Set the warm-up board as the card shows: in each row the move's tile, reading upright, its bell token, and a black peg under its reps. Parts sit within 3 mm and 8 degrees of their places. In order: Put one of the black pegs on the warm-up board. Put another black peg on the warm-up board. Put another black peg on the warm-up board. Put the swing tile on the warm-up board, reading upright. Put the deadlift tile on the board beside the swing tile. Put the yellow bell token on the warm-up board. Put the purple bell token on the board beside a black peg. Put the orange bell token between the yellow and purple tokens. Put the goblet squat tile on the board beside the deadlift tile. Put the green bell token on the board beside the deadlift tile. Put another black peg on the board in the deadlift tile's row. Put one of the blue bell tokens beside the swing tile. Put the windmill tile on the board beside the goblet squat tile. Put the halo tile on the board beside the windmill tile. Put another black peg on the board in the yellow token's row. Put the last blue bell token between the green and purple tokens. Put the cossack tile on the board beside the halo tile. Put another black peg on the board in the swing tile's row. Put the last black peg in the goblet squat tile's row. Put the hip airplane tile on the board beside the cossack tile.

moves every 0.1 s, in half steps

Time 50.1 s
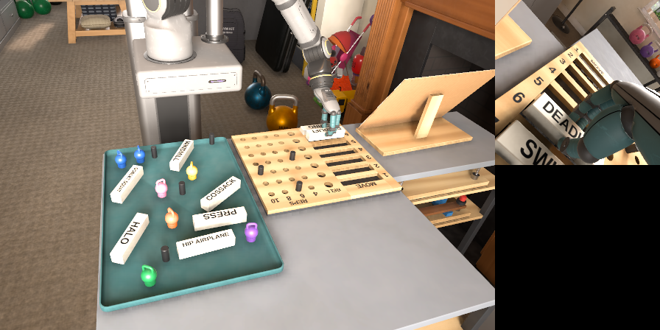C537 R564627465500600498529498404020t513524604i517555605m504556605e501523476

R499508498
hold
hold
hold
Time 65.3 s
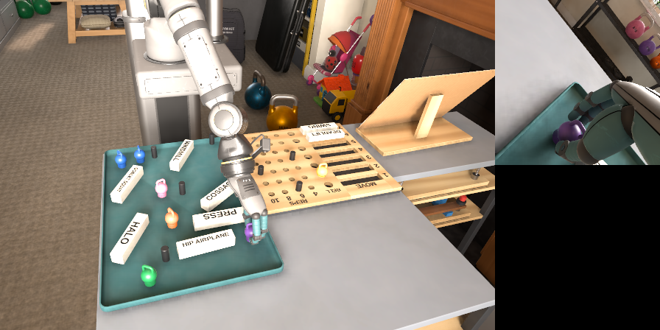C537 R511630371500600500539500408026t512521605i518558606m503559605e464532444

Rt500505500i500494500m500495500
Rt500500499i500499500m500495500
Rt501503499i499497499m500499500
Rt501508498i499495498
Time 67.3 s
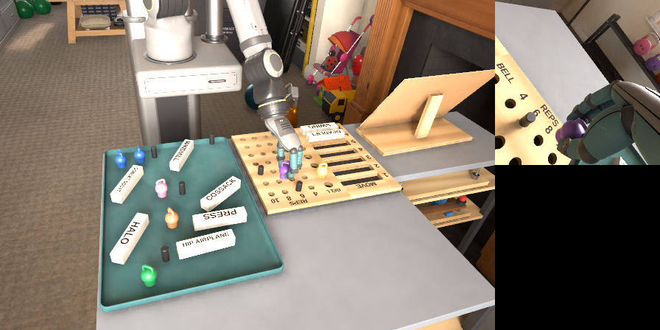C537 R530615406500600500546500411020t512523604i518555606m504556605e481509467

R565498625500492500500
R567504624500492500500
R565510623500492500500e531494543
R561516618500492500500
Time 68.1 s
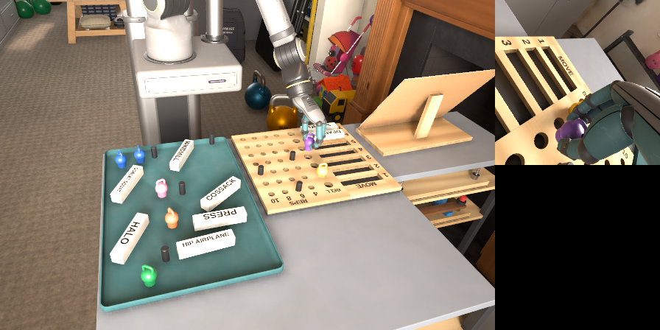C537 R548620439500600500552500415020t512523604i518555606m504556605e490509477

hold
hold
hold
hold
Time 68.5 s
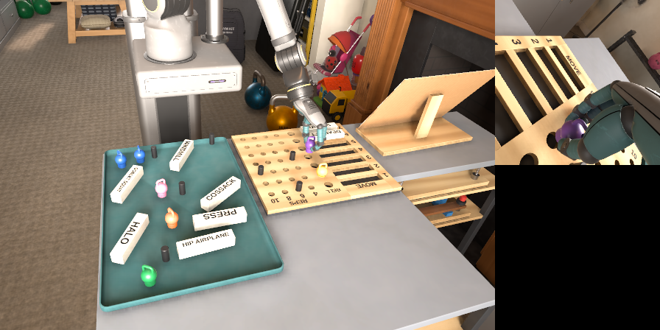C537 R548622440500600500553500415020t512523604i518555606m504556605e491510476

R498500499
Rt502508498
R498504499
R498512501
R498518501
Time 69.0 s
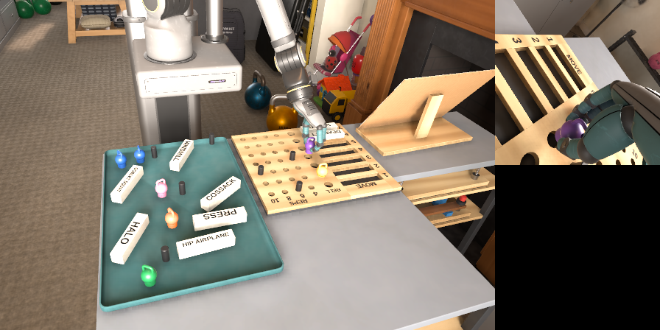C537 R548623440500600500553500415020t513523604i518555606m504556605e491511476

R500520500
R500516500
R500514500
R498512501
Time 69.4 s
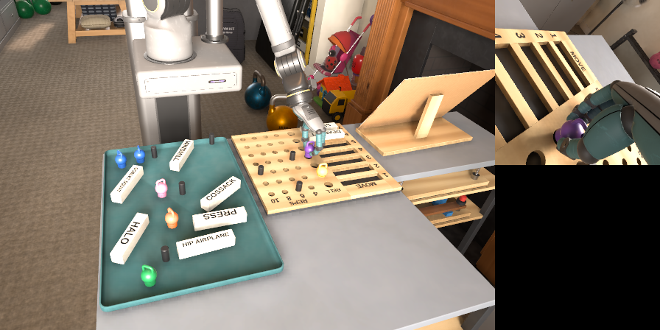C537 R548626441500600500553500415020t513523604i518555606m504556605e492513475

R498510499
R498508499
R499508498
hold
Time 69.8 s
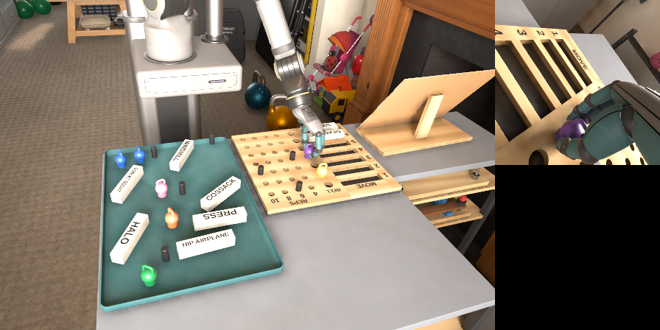C537 R548628441500600500553500415020t513523604i518555606m504556605e493514474

hold
hold
R498500499
hold
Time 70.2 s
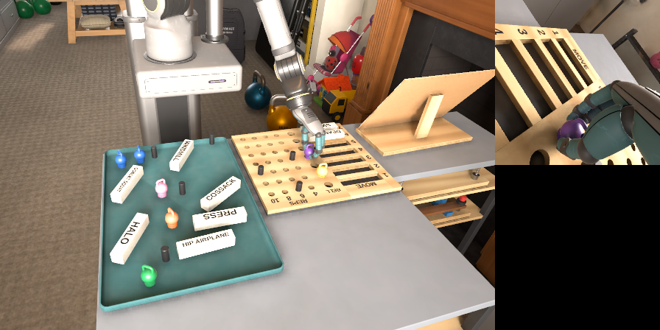C537 R548628440500600500553500415020t513523604i518555606m504556605e493514474

hold
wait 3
Rt500508498
hold
hold
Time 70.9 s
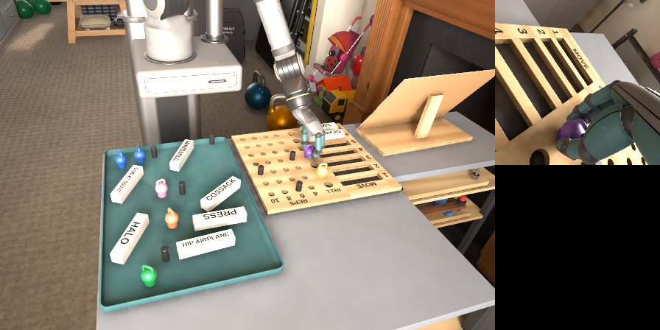C537 R548628440500600500553500415020t512523604i518555606m504556605e493514474

R498500499
R498502499t500506499i500495499m500498499
R498504499t500502500i500498500m500499500
R498504499t500499500i500501500m500501500
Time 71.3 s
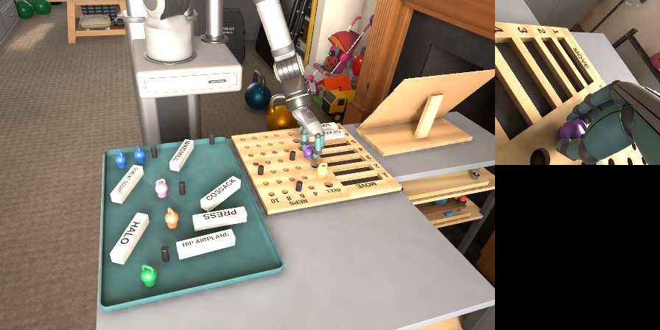C537 R548629440500600500553500415021t512522605i518555606m504557605e493514473

Rt500499500i500502500m500502500
Rt500499500i500502500m500502500
Rt500498500i500503500m500503500
Rt500496500i500506500m500505500
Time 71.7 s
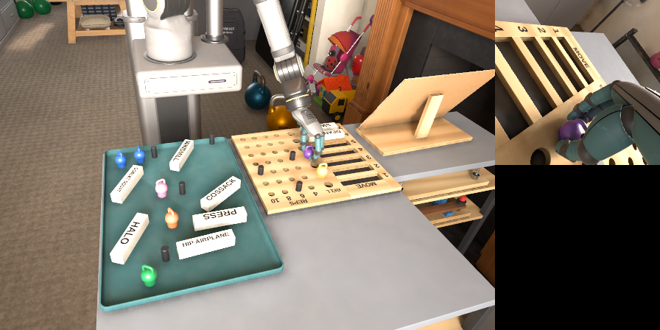C537 R548629440500600500553500415026t512520604i518558606m504560605e493515473

Rm500503500
hold
R498496499i500501499
R492484494t501499500
R482466487t501498500i499501500m500502500
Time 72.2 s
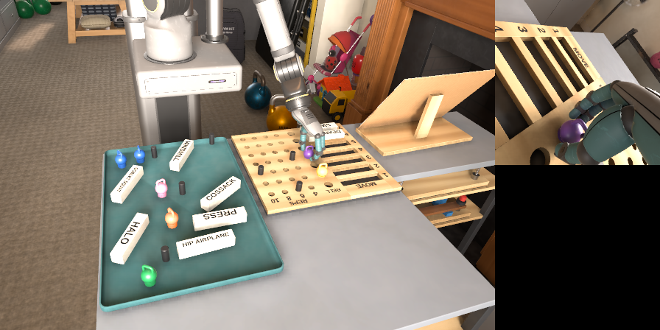C537 R548629440500600500553500415032t512517604i518562605m504562605e493514473

R459452468500502500500
R435446448500504500500
R409450429500506500500t500499500
R392456415500508500500
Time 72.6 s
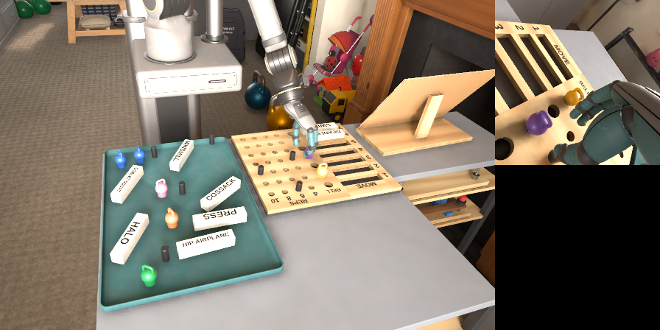C537 R540621434500600500552500414036t513516604i517564606m504564605e486508473

R381464407500508500500
R378472404500508500500
R377478405500508500500
R374484403500508500500
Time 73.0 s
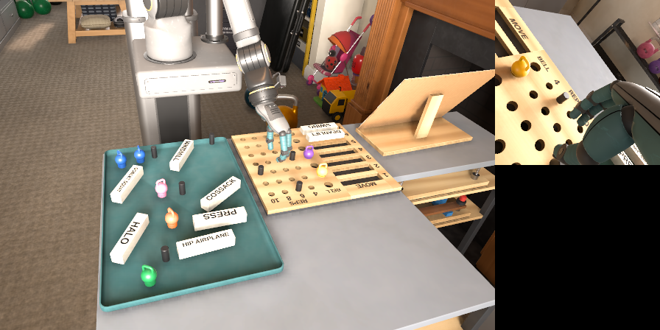C537 R522616419501600500548500412036t513515604i517564606m504564605e475504469

R374488403501508502500
R374492403501508502500
R376496403500508500500
R375498401500508500500
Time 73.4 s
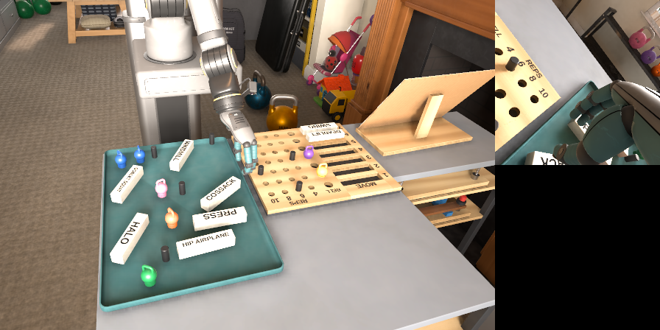C537 R503615404500600500544500410036t513515604i517564606m504564605e462504463

R374502401500508500500
R376506403500508500500
R379512406498508501500
R387518412498508501500
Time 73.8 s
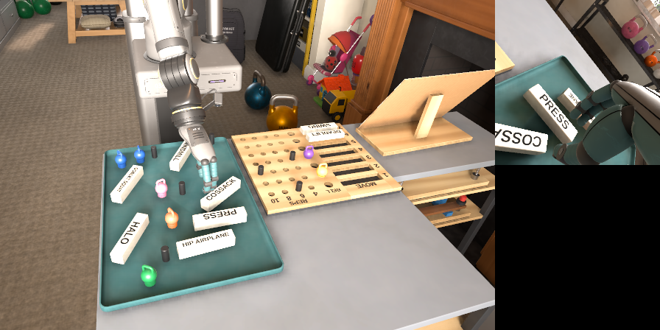C537 R484616389500600500540500409036t513515604i517564606m504564605e449508457

R406524427
R428528444500504500500
R455522467
hold
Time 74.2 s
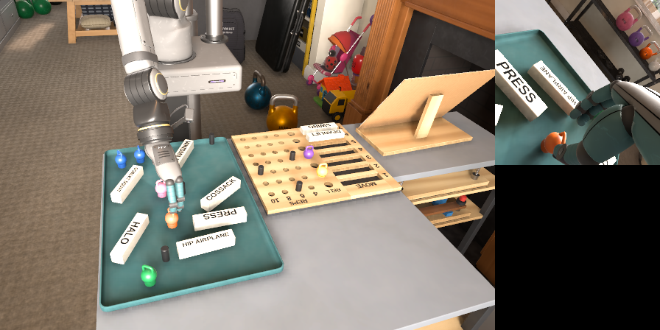C537 R471619379500600500538500408036t513515604i517564606m504564605e441515452

R492504494
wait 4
R500500500
R502500499
hold
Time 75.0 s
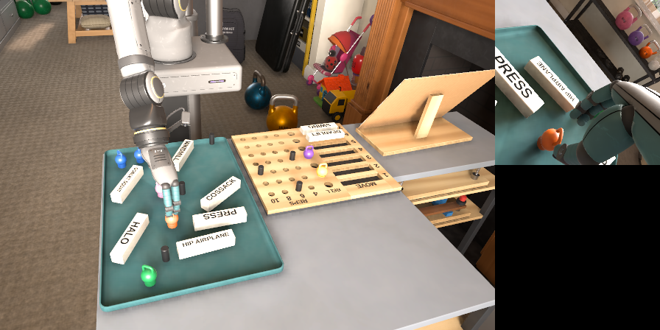C537 R470620378500600500538500407036t513515604i517564606m504564605e440515452

hold
hold
R500510500
R498524501
R498538501
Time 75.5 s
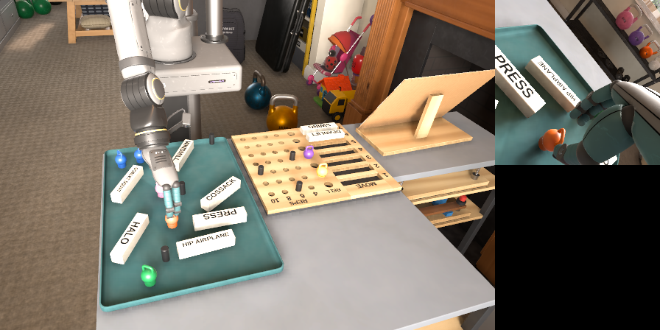C537 R470621379500600500538500407036t513515604i517564606m504564605e440516451

R498546501
R500544500
R501536502t500503500i500496500m500497500
R500524500t500505500i500494500m500495500
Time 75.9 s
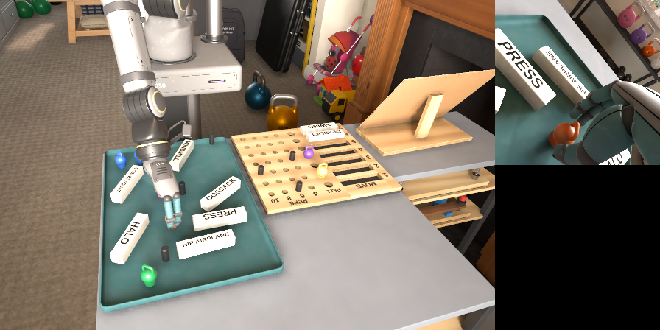C537 R470628379500600500538500407035t513516604i517563606m504563605e439521448

Rt500505500i500493500m500495500
R500506500t500505500i500493500m500495500
R500502500500502500500t500504500i500493500m500495500
Rt500499500i500498499m500495500
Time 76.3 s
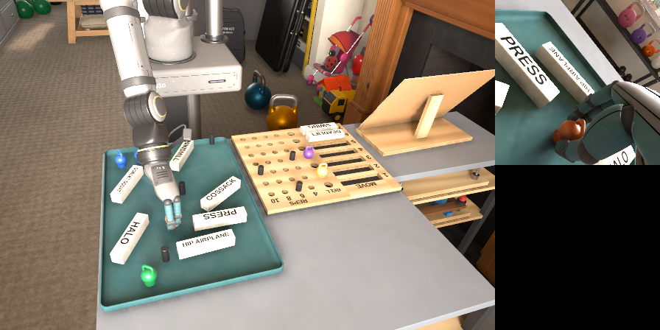C537 R470630379500600500538500407023t513520605i517556606m504557605e439522448

Rm500495500
Rm500495500
Rm500495500
Rt500506499i500498500m500500499
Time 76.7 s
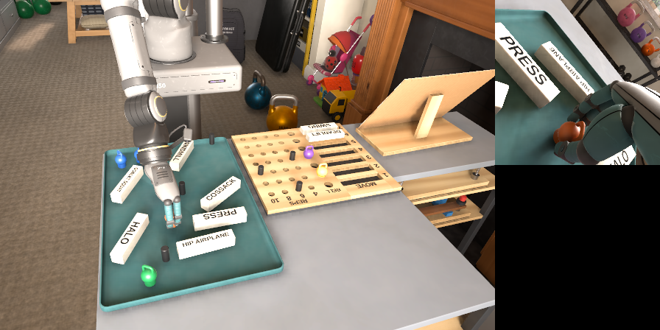C537 R470630379500600500537500407023t513518605i517555605m504552606e439522448

Rt500511498i500495499m500500499
R500498500m500499499
R506484505500496500500t500508499m500497499
R515466510500492500500t501505499i500496499
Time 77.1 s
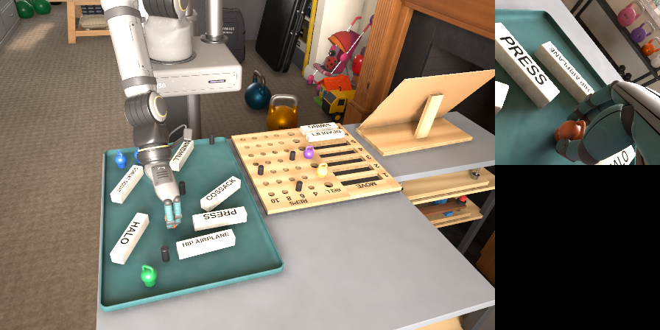C537 R470630379500600500537500407020t512521604i518554605m503554605e439522448

R541450526500482500500
R566444541500472500500
R592448559500460500500t500506499
R608454571500454500500
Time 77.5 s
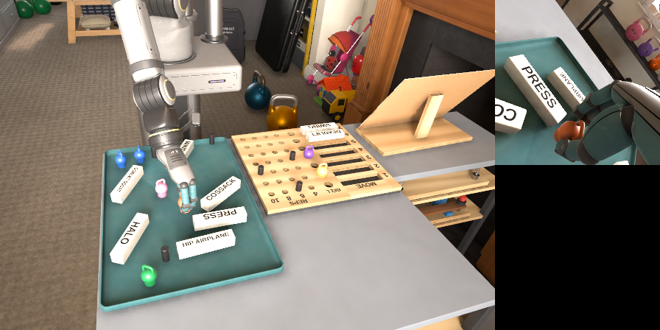C537 R479622384500600500549500413021t513520605i518554605m503553605e441516451

R618462578500448500500
R623470581500446500500
R623478581500446500500
R623484579502446499500
